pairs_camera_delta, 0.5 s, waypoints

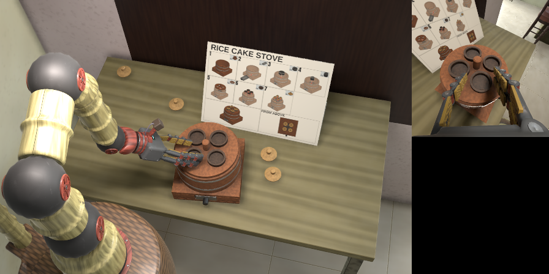R -48 42 1622, 77 14 62, 38 68 -63, 65. Base. Camera 2368, -8 -53 -85

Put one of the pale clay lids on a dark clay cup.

position x=-99 y=-137 z=+90 rotation rx=-1.3 ry=-8.7 rz=-13.9 grip=-27 | base forward=+0 left=+0 turn_left=+0.0
